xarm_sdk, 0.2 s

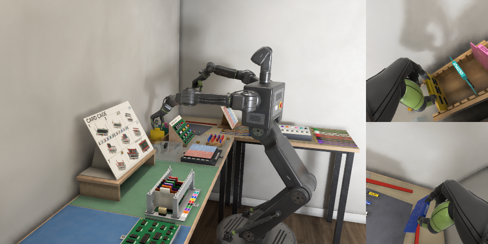R 641 -302 287, 0 0 -100, 99 -10 0, 20, tips 15 22 124, 14 70 125, 6 45 63, -10 43 56, -22 42 51. L 676 175 104, 1 0 -100, -97 -25 -1, 20, tips 16 -21 124, 17 -70 125, 7 -43 69, -10 -40 61, -21 -39 55. Base. Camera -538 1845 702, 50 -83 -26, -85 -52 2
right.set_servo_cartesian([640.9, -301.9, 286.5, 179.8, -0.2, 84.0])
right.set_gripper_position(181)
right.move_thumb(14.8, 21.7, 124.1)
right.move_index(14.4, 69.8, 124.7)
right.move_middle(6.2, 44.6, 63.1)
right.move_ring(-10.1, 42.5, 56.0)
right.move_little(-21.8, 41.8, 51.0)
left.set_servo_cartesian([675.8, 174.5, 103.9, -179.6, -0.1, -75.2])
left.set_gripper_position(178)
left.move_thumb(15.6, -21.4, 124.1)
left.move_index(17.2, -69.6, 125.3)
left.move_middle(6.6, -43.5, 68.6)
left.move_ring(-9.7, -40.1, 61.2)
left.move_little(-20.5, -39.0, 55.2)
base.move(0.0, 0.0, 0.0)

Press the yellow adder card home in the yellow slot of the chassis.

right.set_servo_cartesian([640.2, -300.7, 286.1, 179.8, -0.2, 84.0])
right.set_gripper_position(48)
right.move_thumb(19.1, 58.9, 110.0)
right.move_index(20.7, 35.5, 110.5)
right.move_middle(6.3, 44.6, 63.0)
right.move_ring(-10.2, 42.8, 55.9)
right.move_little(-21.4, 41.7, 50.8)
left.set_servo_cartesian([676.1, 173.9, 106.7, -179.6, -0.2, -75.4])
left.set_gripper_position(45)
left.move_thumb(18.4, -57.9, 110.9)
left.move_index(20.4, -33.9, 110.3)
left.move_middle(6.6, -43.5, 66.6)
left.move_ring(-9.7, -40.2, 58.9)
left.move_little(-20.6, -39.1, 53.7)
